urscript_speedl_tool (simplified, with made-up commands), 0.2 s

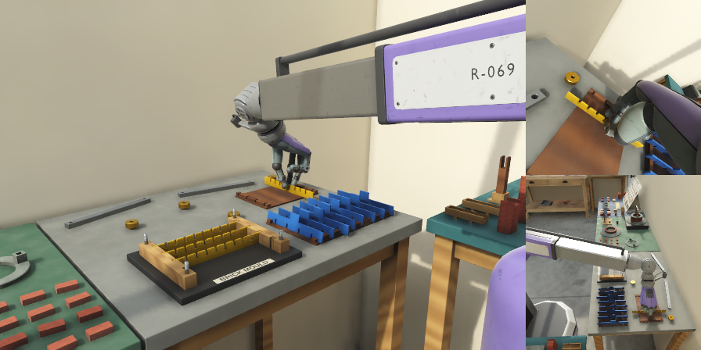R 56 312 1041, 0 100 0, 78 0 62, 5, tips 15 38 122, 23 59 122, 6 58 123, -9 31 79, -18 32 70. Base. Camera 337, 0 27 96, 100 1 0

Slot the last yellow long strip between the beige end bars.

speedl(in_tool([0.001, 0.000, 0.007, 0.00, 0.00, 0.00]), a=5)
rq_move(255)
set_thumb([0.000, 0.009, 0.000])
set_index([0.005, -0.006, 0.003])
set_middle([0.000, -0.012, 0.000])
set_ring([0.000, 0.000, 0.000])
set_little([0.000, 0.000, 0.000])
set_base([0.000, 0.000, 0.00])
